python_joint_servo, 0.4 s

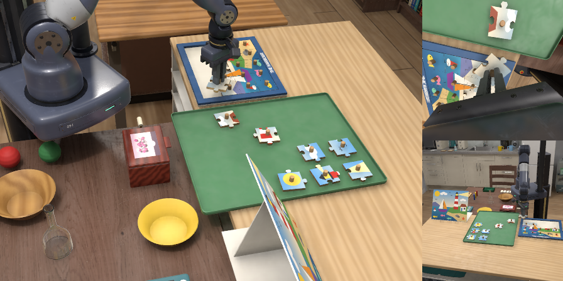R joints -68 50 88 0 42 -114, 232 431 83, 0 0 -100, 5 -100 0, 11. Torso joints 584. Base. Camera 1191 -486 1011, -55 51 -66, 66 75 3
arm.servo_j([-1.191, 0.871, 1.534, -0.002, 0.736, -1.997])
arm.gripper.move(0.011)
torso.move(0.584)
base.move(0.000, 0.000, 0.000)

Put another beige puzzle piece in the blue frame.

arm.servo_j([-1.388, 0.979, 1.329, -0.002, 0.831, -2.161])
arm.gripper.move(0.000)
